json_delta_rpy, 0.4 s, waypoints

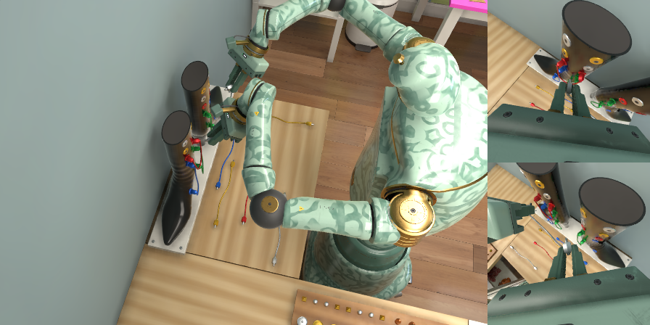R 556 -105 348, 37 44 -82, 77 -64 0, 12. L 573 58 314, 55 23 -80, 38 -92 0, 14. Base. Camera 348 730 1459, 9 -47 -88, -97 -22 2

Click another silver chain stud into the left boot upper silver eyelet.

{"right": {"position": {"x": -0.1, "y": 0.0, "z": -0.1}, "grip": 0.00}, "left": {"position": {"x": 28.2, "y": -17.3, "z": -4.5}, "rotation": {"roll": -0.2, "pitch": 0.0, "yaw": 0.1}, "grip": 0.00}, "base": {"forward": -0.1, "left": 0.0, "turn_left": 0.0}}
